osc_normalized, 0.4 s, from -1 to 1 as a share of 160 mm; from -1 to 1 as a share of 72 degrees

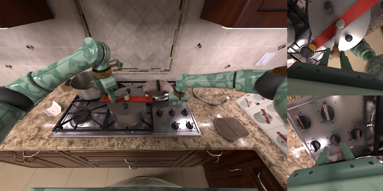R 514 -205 90, 0 1 -100, 4 100 1, 44. L 442 159 262, 0 -1 -100, -78 -62 1, 31. Base. Head 0 45. Camera 111 0 596, 71 0 -71, 0 -100 0

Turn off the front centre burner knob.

[0.000, 0.000, 0.000, 0.000, 0.000, 0.000, 0.20, 0.057, 0.033, -0.005, 0.005, -0.002, -0.103, 0.44, 0.000, 0.000, 0.000, 0.000, 0.000]
